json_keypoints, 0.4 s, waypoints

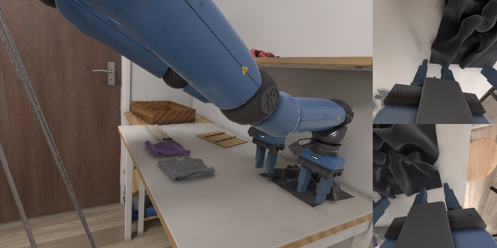R 692 -137 33, 0 2 -100, 0 -100 -2, 44. L 681 27 33, 0 -5 -100, 0 -100 5, 36. Base. Camera 134 -460 336, 43 87 -25, 90 -42 8
{"right": {"points": [692.0, -139.4, 152.6, 691.9, -105.0, 33.2, 692.0, -169.1, 31.9]}, "left": {"points": [681.5, 33.2, 152.8, 681.1, -1.4, 34.4, 681.2, 54.9, 31.4]}, "base": [0.0, 0.0, 0.000]}

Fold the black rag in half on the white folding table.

{"right": {"points": [693.4, -139.6, 133.9, 693.7, -105.2, 14.5, 693.8, -169.2, 13.3]}, "left": {"points": [682.4, 31.9, 132.4, 682.3, -2.6, 14.1, 682.4, 53.7, 11.1]}, "base": [0.0, 0.1, 0.000]}
